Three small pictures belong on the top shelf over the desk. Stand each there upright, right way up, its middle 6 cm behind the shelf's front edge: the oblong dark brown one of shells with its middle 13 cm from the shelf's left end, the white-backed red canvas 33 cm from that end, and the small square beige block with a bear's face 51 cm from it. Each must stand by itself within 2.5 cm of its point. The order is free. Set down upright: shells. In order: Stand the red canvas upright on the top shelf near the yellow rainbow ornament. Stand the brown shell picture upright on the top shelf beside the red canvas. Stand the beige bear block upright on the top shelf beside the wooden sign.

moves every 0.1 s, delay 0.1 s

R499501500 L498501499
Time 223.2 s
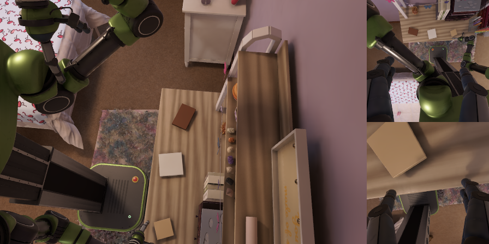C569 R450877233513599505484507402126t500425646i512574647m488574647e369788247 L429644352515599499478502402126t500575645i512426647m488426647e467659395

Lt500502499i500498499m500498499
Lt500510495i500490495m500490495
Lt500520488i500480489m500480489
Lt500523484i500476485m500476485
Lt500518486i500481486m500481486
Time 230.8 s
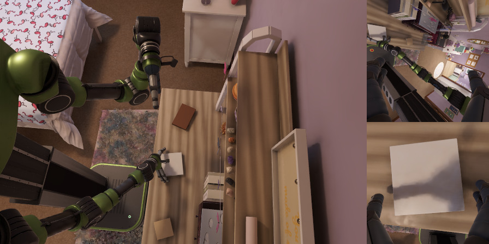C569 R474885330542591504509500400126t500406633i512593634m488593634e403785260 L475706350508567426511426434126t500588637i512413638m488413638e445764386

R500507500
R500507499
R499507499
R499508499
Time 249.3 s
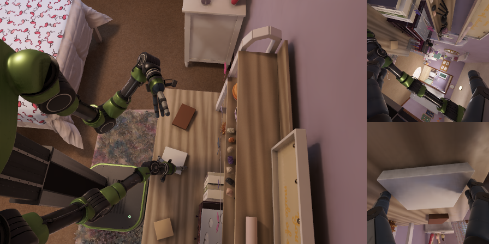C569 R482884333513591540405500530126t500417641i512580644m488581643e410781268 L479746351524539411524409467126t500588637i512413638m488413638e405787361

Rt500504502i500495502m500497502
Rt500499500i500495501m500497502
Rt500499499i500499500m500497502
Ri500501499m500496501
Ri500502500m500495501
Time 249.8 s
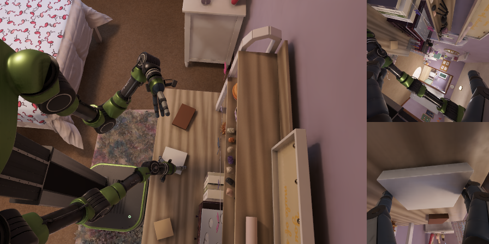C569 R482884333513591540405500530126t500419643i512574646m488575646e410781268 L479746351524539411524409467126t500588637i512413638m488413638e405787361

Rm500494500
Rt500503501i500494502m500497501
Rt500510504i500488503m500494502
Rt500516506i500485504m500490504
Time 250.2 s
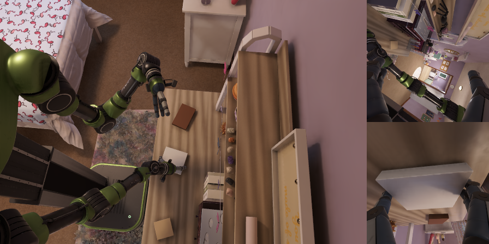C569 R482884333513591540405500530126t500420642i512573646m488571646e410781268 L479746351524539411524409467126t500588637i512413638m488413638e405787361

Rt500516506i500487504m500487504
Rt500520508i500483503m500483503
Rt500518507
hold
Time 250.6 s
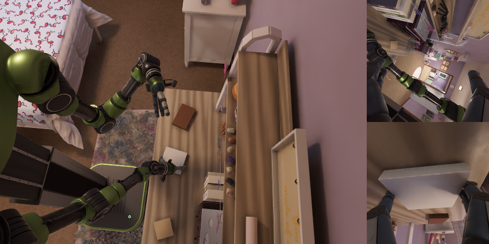C569 R482884333513590541405500530126t500425645i512568647m488568647e410781267 L479746351524539411524409467126t500588637i512413638m488413638e405787361

Ri500487502
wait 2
R500498500
R500492500
R499481500t500513504i500488502m500487502
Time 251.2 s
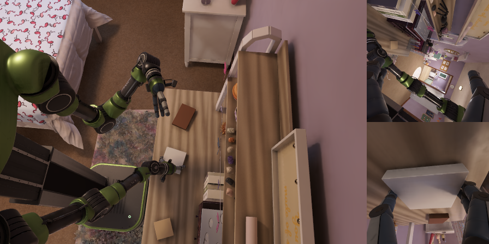C569 R482883333513591540405500531118t500429647i512564647m488565648e409781266 L479746351524539411524409467126t500588637i512413638m488413638e405787361

R499470500501500500500
R499457499503501501500 L498502498499499500500
R500447498507501502500 L499506499497499501500
R501440497512502504500 L500512501496498502500
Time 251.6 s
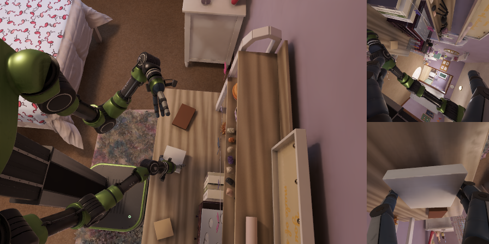C569 R483871333513590542405499531116t500430647i512563648m488563648e402785259 L479746351524538411524409467126t500588637i512413638m488413638e404788360

R502439496516502505500 L501517504495497503500
R503438496519502505500 L501522507495495504500
R503438494520502504500 L500525509495494505500
R502438493521502503500 L499528511496494506500
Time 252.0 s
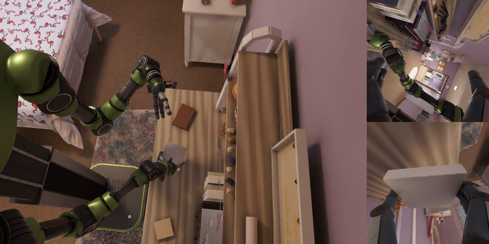C569 R483852332510583556406489532115t500430648i512562648m488562648e397787252 L480751353526534410528408473126t500588637i512413638m488413638e401788358

R501438492521502502500 L498529512496494507500
R501438491521502502500t500510502i500490501m500488501 L499532512495493507500
R502439491520502502500 L501534511493492507500
R504440492519501503500 L505537507491492507500
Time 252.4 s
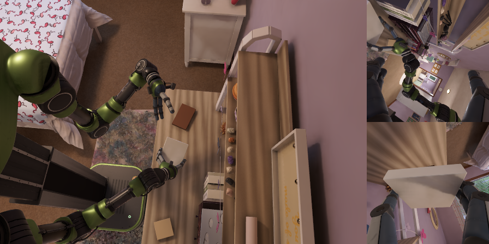C569 R484829330509566574407478531114t500431648i512561648m488562648e391788246 L480761357530531410538409482126t500588637i512413638m488413638e397789355

R506442493519500503500t500512502i500490501 L510539504489491507500
R510448494517500503500 L515540498488491506500
R512456496515500503500 L518538494487491505500
R514466498512499502500i500490501m500488501 L517534491489492505500
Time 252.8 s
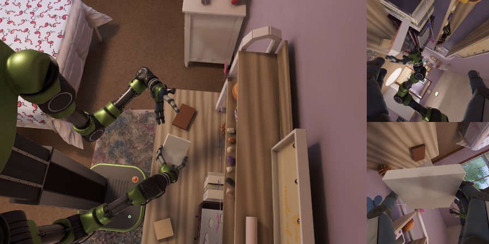C569 R486808328507548587409468526112t500431646i512560648m488560648e390789244 L484774359538521410546411498126t500588637i512413638m488413638e392789351

R513475498510499502500 L515529490490493504500
R511482498507499501500 L512522491493494504500
R509488499505500501500 L509517492495495503500
R505493499 L505510495
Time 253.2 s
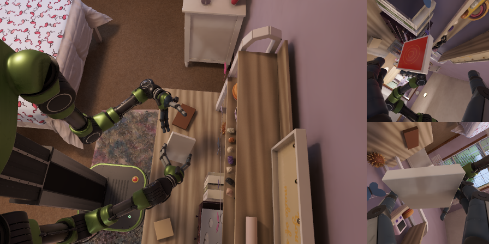C569 R491797327505537593410462520111t500431646i512559648m488559648e395788245 L490785356544512411550415514126t500588637i512413638m488413638e390789349

hold
hold
L498501499500500500500
hold
L499500499
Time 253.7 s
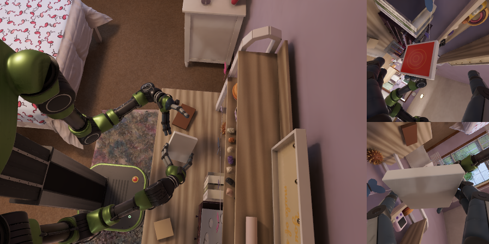C569 R493795327505535594410461520111t500431646i512559648m488559648e396788246 L492787355546510412551416517126t500588637i512413638m488413638e389789348

hold
R498500499
hold
hold
R498500499
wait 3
R499496501503498500500 L499497501499501498500
R499492502505497500500 L499493503498503496500
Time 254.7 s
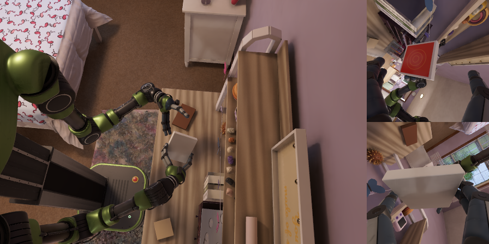C569 R493795327505535594410461520111t500431646i512559648m488559648e396788246 L492787355546510412551416517126t500588637i512413638m488413638e389789348

R500485504508495500500 L499487504497505494500
R500480505511493500500 L499483505496506493500
R501473506514490500500 L500480504496507492500
R501469506516489500500 L500478504496507492500
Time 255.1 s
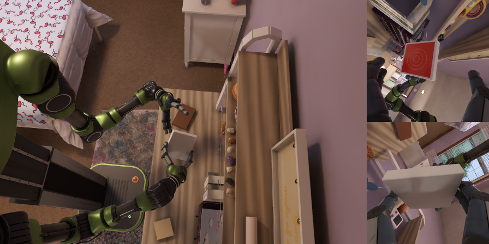C569 R493790329500527596409460511111t500431646i512559648m488559648e398788246 L492783357543505410547413517126t500588637i512413638m488413638e392789351

R501465507518488500500 L500478502496507492500
R500465507518488500500 L500478501496506492500
R500465508519488500500 L500478501496507492500
R500466508518488500500 L501476502496507492500
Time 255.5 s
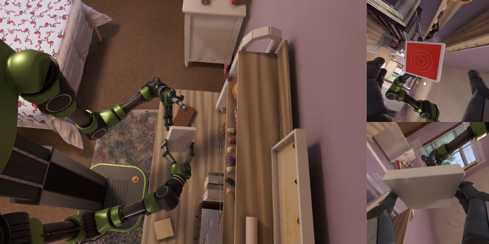C569 R493778332486506599409459490111t500431646i512559648m488559648e405786248 L492775358535497406540410518126t500588637i512413638m488413638e397789354

R500466508518487500500 L501474504495508491500
R500465508518487500500 L500472505494509490500
R500466508518488500500 L500469504493511488500
R499468507517489500500 L500467499493512487500
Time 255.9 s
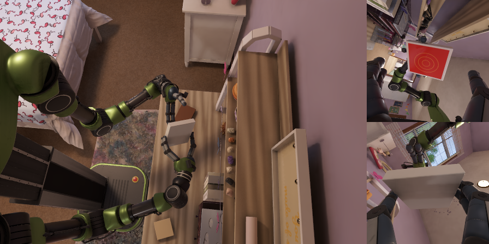C569 R493765335471485594413464467111t500431646i512559648m488559648e413784250 L492765359525488404532407520126t500588637i512413638m488413638e403788358

R499475505513491500500i500490502m500488502 L501469484494510489500
R498483502509494500500 L502474470496507492500
R498491500 L502482464
L501489468
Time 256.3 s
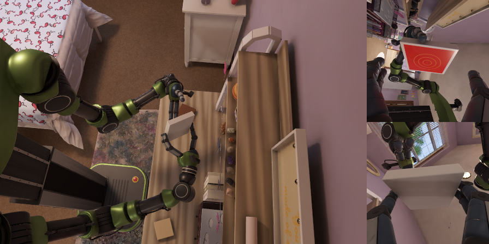C569 R493755337460469586418470452111t500431646i512559648m488559648e419781253 L493754356511478403522405524126t500588637i512413638m488413638e409787361

L500494476
L500496482
L500498486
L500498489500500499500
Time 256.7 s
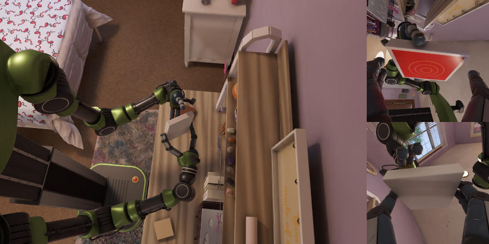C569 R493754337460468586418471450110t500431646i512558648m488559648e420781253 L494751346509478403521405524126t500588637i512413638m488413638e407787358

hold
L499500496
hold
hold
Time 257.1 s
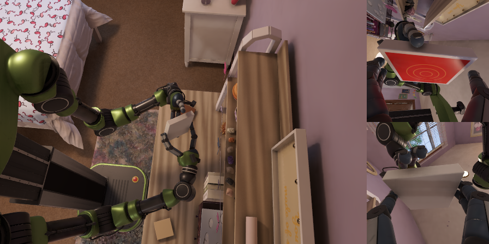C569 R493754337460468586418471451110t500431646i512558648m488559648e420781253 L494750343509478403520405524126t500588637i512413638m488413638e407787357

hold
Lt500497503i500504503m500504503
Lt500496503i500505503m500505503
Lt500495503i500505503m500505503
Lt500493504i500505503m500505503
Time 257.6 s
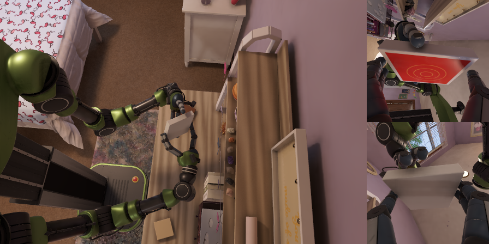C569 R493754337460468586418471451110t500431646i512558648m488559648e420781253 L494750343509478403520405524126t500586639i512416640m488416640e407787357

Lt500495503
Lt500496502i500503502m500503502
Lt500496502i500504502m500504502
Lt500497502i500504502m500504502
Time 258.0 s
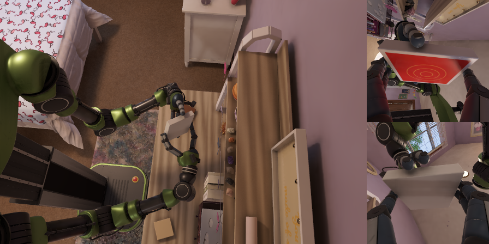C569 R493754337460468586418471451110t500431646i512558648m488559648e420781253 L494750343509478403520405524126t500580643i512420643m488420643e407787357

Li500503502m500503502
Lt500497502i500503502m500503502
Lt500496501i500503502m500503502
Lt500495500i500499499m500504501
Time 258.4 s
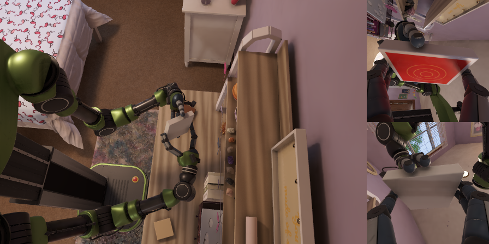C569 R493754337460468586418471451110t500431646i512558648m488559648e420781253 L494750343509478403520405524126t500576645i512423645m488424646e407787357

Lt500501500m500505501
Lt500496502i500504502m500502501
Lt500489504i500509504m500506503
Lt500482505i500513505m500511504
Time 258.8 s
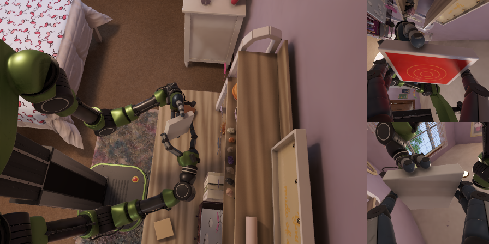C569 R493754337460468586418471451110t500431646i512558648m488559648e420781253 L494750343509478403520405524126t500575645i512423645m488426646e407787357

Lt500482505i500513505m500514505
Li500514504m500515504
hold
Lm500514504
Lt500486503i500509503
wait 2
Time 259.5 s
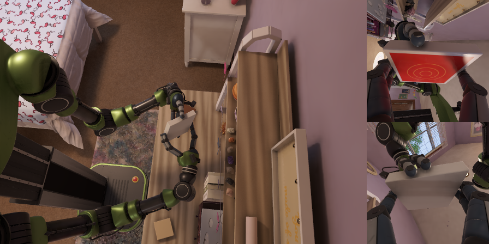C569 R493754337460468586418471451113t500430646i512560648m488560648e420781253 L494750343509478403520405524122t500567647i512429647m488428647e407787357

R499501499t500506502i500493501m500494501 L498500499m500515504
R499501498t500501500i500499500m500501500 L498500500
Rt500499500i500501500m500502500
R499501497t500498500i500502500m500502500 L498500501t500489502i500510503m500516504
Rt500497501i500503501m500503501
R500502497t500493498i500509499m500510499 L497500501
